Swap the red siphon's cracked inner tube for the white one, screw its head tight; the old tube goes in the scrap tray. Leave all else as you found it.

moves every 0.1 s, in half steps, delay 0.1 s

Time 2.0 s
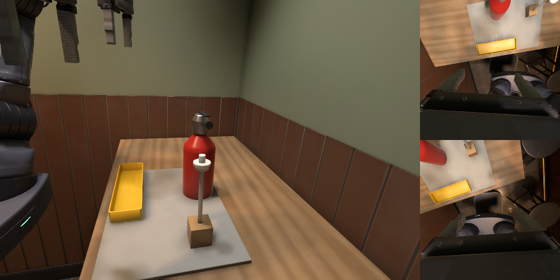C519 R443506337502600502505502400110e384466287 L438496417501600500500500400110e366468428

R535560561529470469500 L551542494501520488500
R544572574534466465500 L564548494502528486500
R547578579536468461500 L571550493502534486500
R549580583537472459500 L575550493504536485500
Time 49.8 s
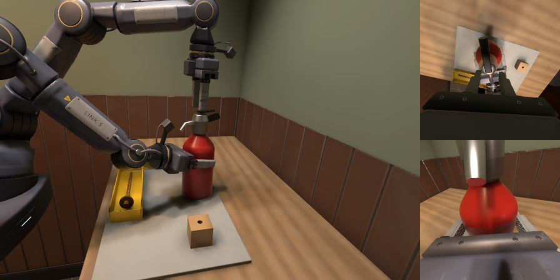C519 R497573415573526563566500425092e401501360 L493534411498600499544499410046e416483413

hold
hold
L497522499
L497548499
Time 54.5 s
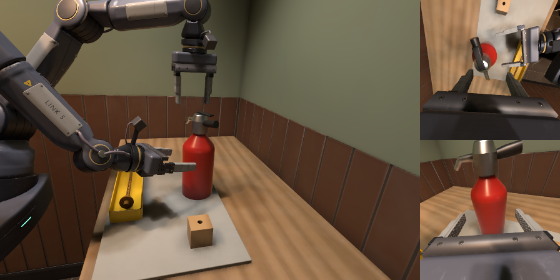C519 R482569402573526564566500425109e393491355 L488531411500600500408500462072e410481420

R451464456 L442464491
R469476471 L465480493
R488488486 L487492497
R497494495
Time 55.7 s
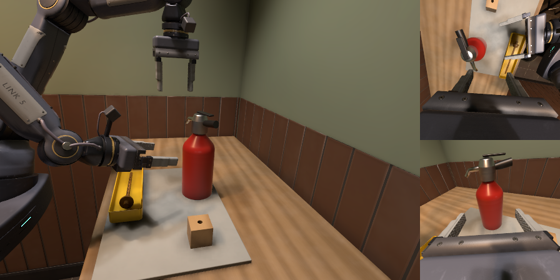C519 R472561393573526564566500425109e385482348 L476523410500600500408500462072e399475422

hold
hold
hold
hold
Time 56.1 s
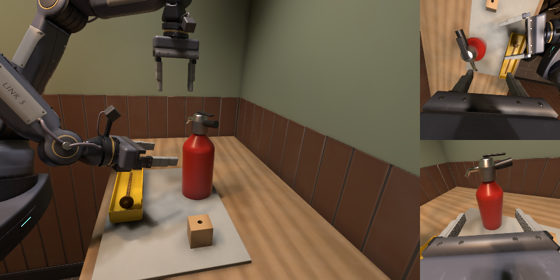C519 R472561393573526564566500425109e385482348 L476523410499600500408499462072e399475422

done
